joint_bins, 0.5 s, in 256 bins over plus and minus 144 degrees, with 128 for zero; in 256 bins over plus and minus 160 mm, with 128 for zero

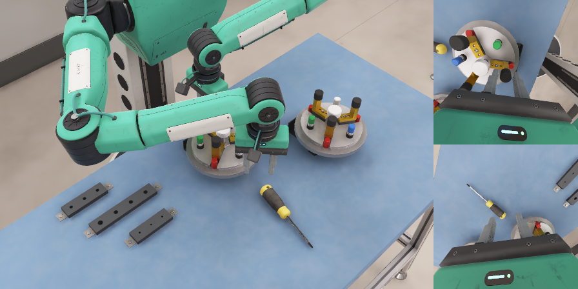R joints 89 36 -78 91 -91 102 -80, 633 -182 198, 0 0 -100, -71 -71 0, 44. L joints 107 0 -100 109 -76 76 15, 382 -122 152, 0 0 -100, -100 0 0, 32. Torso joints 623. Base. Camera 1135 -740 1116, -50 43 -75, 66 75 0

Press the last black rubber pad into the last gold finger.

128 128 128 128 128 128 128 102 131 136 131 133 131 131 126 102 128 128 128 128
